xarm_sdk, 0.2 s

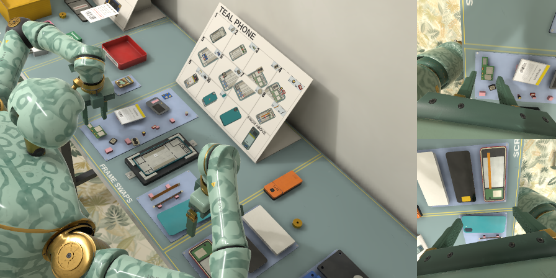R 462 -279 112, 0 1 -100, -99 -15 0, 110. L 423 200 67, -1 0 -100, 99 -16 -1, 44. Base. Camera -48 -757 1145, 48 48 -74, 78 -62 10
right.set_servo_cartesian([462.3, -278.9, 112.5, 179.8, 0.6, -81.3])
right.set_gripper_position(850)
left.set_servo_cartesian([423.3, 199.6, 66.8, -179.6, 0.1, 81.0])
left.set_gripper_position(341)
base.move(0.0, 0.0, 0.0)

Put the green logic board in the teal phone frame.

right.set_servo_cartesian([466.7, -292.6, 102.6, 180.0, 0.2, -88.5])
left.set_servo_cartesian([427.7, 198.9, 48.0, -179.8, 0.2, 88.1])
base.move(0.1, -0.1, 0.0)
